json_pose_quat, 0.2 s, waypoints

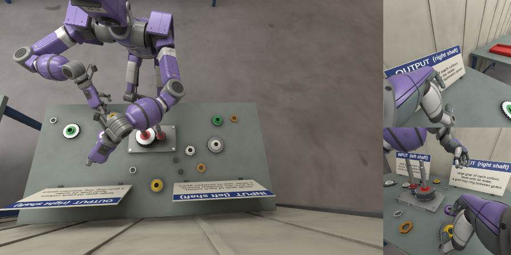R 438 -15 94, -12 46 -88, 97 24 -1, 28, tips 16 17 107, 16 77 107, 6 43 74, -10 40 66. L 689 33 182, -13 -47 -87, -97 25 1, 26, tips 16 -18 107, 16 -76 107, 7 -43 75, -10 -41 65. Base. Camera 807 404 944, -36 0 -93, -14 99 6
{"right": {"position": [0.438, -0.015, 0.094], "rotation": [0.196, -0.597, -0.763, -0.150], "gripper": 0.028, "thumb": [0.016, 0.017, 0.107], "index": [0.016, 0.077, 0.107], "middle": [0.006, 0.043, 0.074], "ring": [-0.010, 0.040, 0.066]}, "left": {"position": [0.689, 0.033, 0.182], "rotation": [0.200, 0.595, -0.764, 0.151], "gripper": 0.026, "thumb": [0.016, -0.018, 0.107], "index": [0.016, -0.076, 0.107], "middle": [0.007, -0.043, 0.075], "ring": [-0.010, -0.041, 0.065]}, "base": [0.000, 0.000, 0.000]}

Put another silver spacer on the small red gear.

{"right": {"position": [0.437, -0.015, 0.095], "index": [0.016, 0.076, 0.107]}, "left": {"position": [0.689, 0.032, 0.182], "rotation": [0.199, 0.595, -0.764, 0.152], "thumb": [0.016, -0.018, 0.106], "ring": [-0.010, -0.041, 0.066]}, "base": [-0.009, 0.013, -0.119]}
